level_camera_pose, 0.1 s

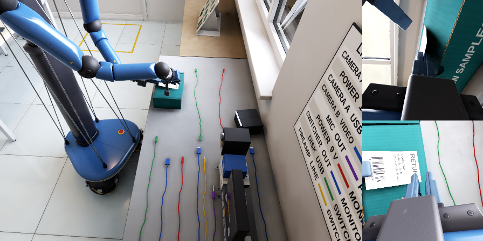R -18 843 1018, 30 77 56, 95 -31 -8, 14. L -117 879 1068, 98 19 -8, -19 98 2, 0. Base. Camera 1720, 1 75 66, 100 -1 0
R495711504530577556595469492014 L471720517598519492481598502000 B500500500

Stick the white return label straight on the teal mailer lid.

R496713509530577556595469492014 L471720517593536493464593503000
